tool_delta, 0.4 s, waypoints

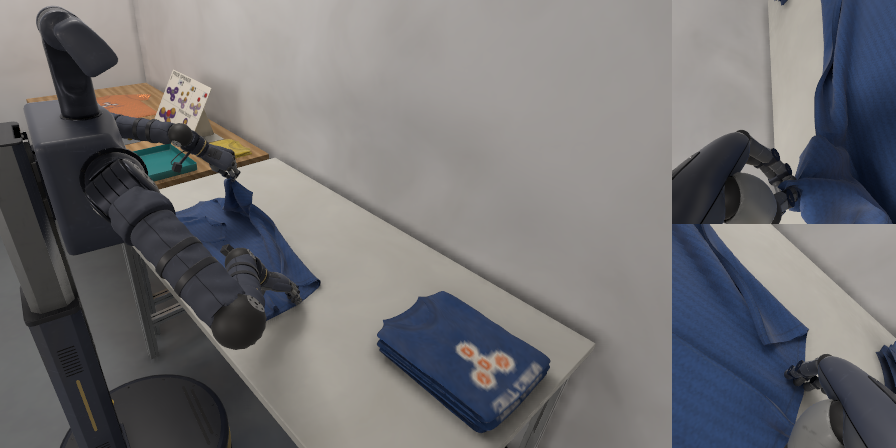R -133 859 958, -2 100 -1, 76 3 65, 96, tips 15 -12 123, 21 106 124, 4 107 125, -13 107 122, -28 105 102. L -333 704 1427, 17 83 54, -96 1 29, 0, tips 17 -44 122, 22 -57 125, 8 -53 123, -10 -43 56, -22 -42 51. Base. Camera 876, 2 52 85, 100 -5 0

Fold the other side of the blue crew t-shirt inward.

R499500503501500500500t500500500i500500500m499498501r500500500l500500500 L542517507500495500500t502474486i498517493m497512494r500501500l501501500 B500500500
